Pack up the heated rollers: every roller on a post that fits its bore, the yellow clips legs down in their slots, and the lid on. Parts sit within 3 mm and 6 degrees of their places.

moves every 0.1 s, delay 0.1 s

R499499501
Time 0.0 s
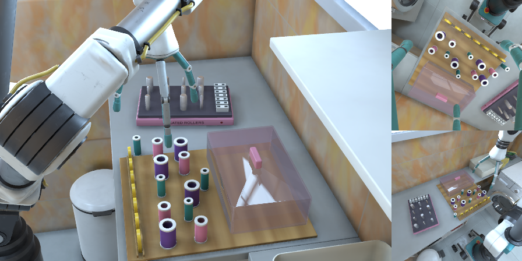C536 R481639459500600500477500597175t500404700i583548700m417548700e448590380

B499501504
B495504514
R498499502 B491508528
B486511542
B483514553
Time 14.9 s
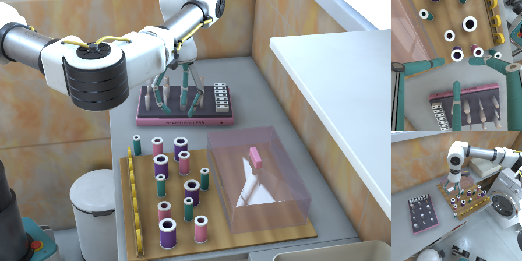C536 R490671516500600500424500565052t500468700i528517699m472517699e456600434

hold
hold
R499508500
R499518500500499500500
R498532500
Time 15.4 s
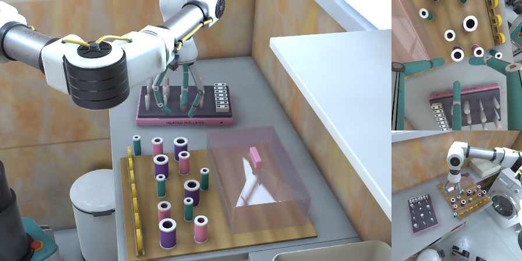C536 R490672516500600500424500565052t500468700i528517699m472517699e456600434

R498539500
R498537500
R498530500
R498518500
hold
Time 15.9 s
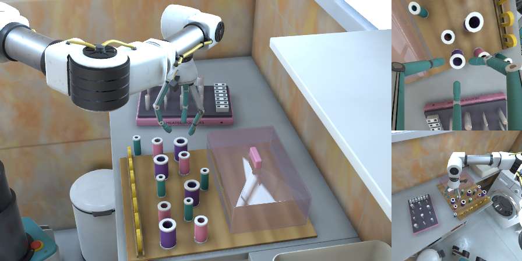C536 R490686516499600500424500565052t500468700i528517699m472517699e456602434

hold
R499500500500500499500
hold
hold
R498498500
R497502500
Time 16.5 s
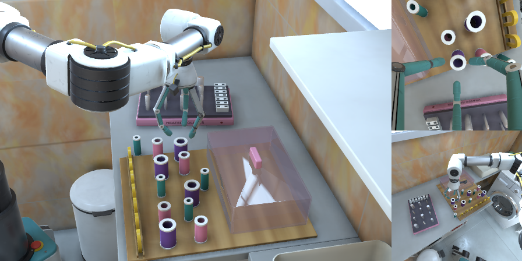C536 R490688516500600500424500564052t500468700i528517699m472517699e456602435

R497510499
R496517499
R497520499
R498520500501500500500
R498519500
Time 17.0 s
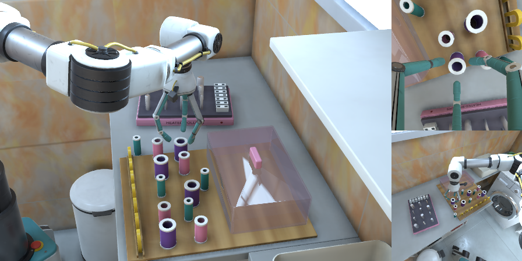C536 R489693515500600500424500565052t500468700i528517699m472517699e456603435

R498514500
R498508500500500500500
hold
hold
hold
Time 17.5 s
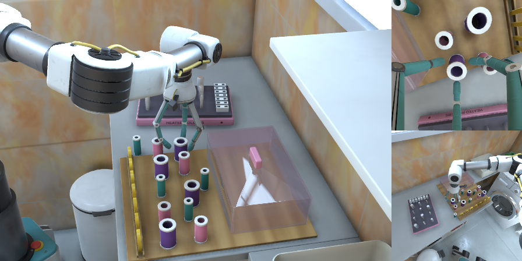C536 R489698515500600500424500565052t500468700i528517699m472517699e457604435

hold
Rt500505500i496497500m504497500
hold
Rt500505500i496497500m504497500
Rt500505500i496498500m504498500
Rt500505500i496498500m504498500
Rt500505500i496498500m504498500
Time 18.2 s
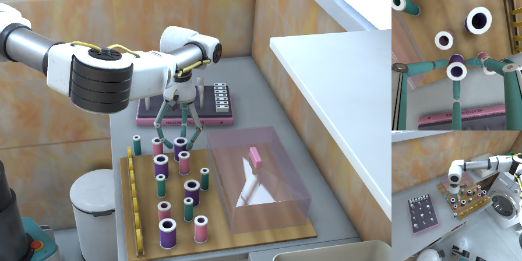C536 R489698515500600500424500565040t500474700i523513699m477513699e457604435

Rt500505500i496498500m504498500
Rt500501500i496498500m500499500
Rt500502499i498499499m502498499
Rt500506498i494496498m507495498
Rt500511497i489493496m514493496
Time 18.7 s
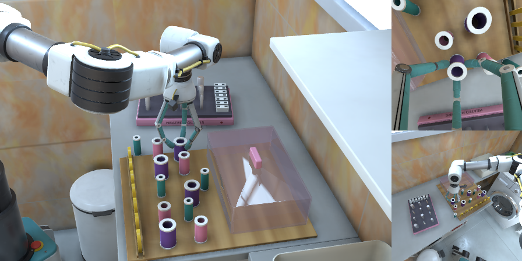C536 R489698515500600500424500565034t500478700i519512700m479512700e457604435

Rt500508498i491494497m511494497
R499491501
R499479503m510493497
R501466512i490495497
R503459528i490496497
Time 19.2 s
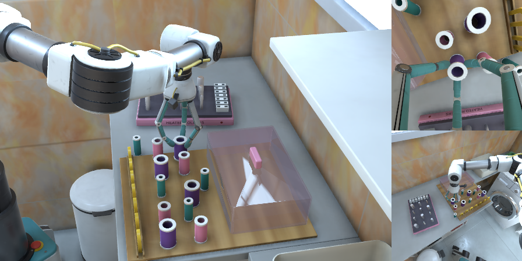C536 R489696516500600500424500565031t500479699i519511699m480512699e457604435

R506460545
R509468559e528505545
R510475566e531505557
R510480569
R510481571
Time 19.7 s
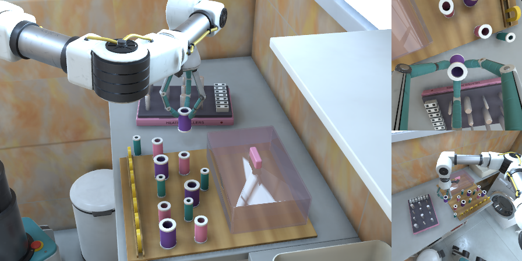C536 R492683533500600500424500565031t500479699i519511699m480512699e465605449

R510482571
R510482571t500508498i490495497m511492496
R510482571i489494497m512492496
R510482570
R510482570
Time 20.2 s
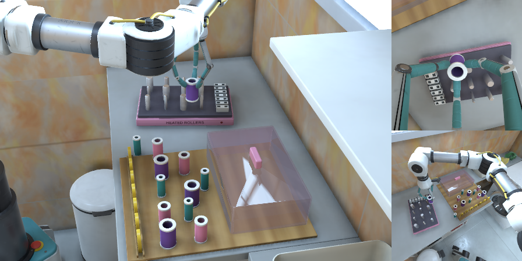C536 R497676562499600500424500565031t500479699i519511699m480512699e475606477

R510483570t500509498m513492496
R510485569t500509497i489494496
R508493559i488494496
R504506542t500510497i487494496m514491495
R502512523i487493496m515491495
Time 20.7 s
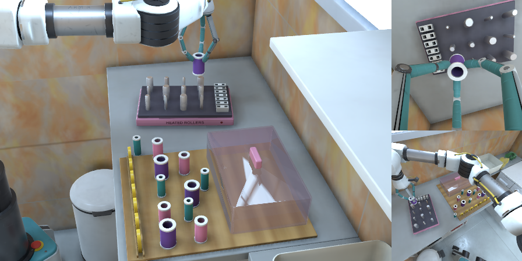C536 R502670591499600500424499565031t500480699i519511699m480512699e475604506

R500510509
hold
hold
hold
R499499500
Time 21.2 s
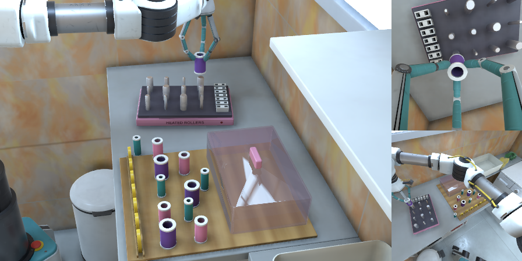C536 R503674596500600500424500565031t500480699i519511699m480512699e474605512

hold
R499503499
R499506499
R500509498
R500510499
R500510499
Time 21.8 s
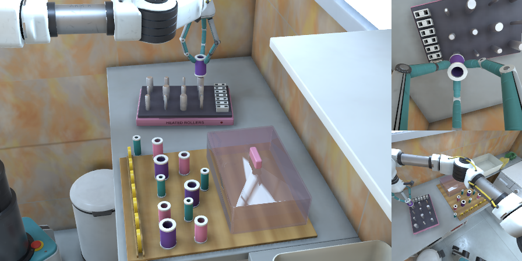C536 R503676596500600500424500565031t500480699i519511699m480512699e474606512

R499510500
R498513500
R498517500
R498522499
R499525499
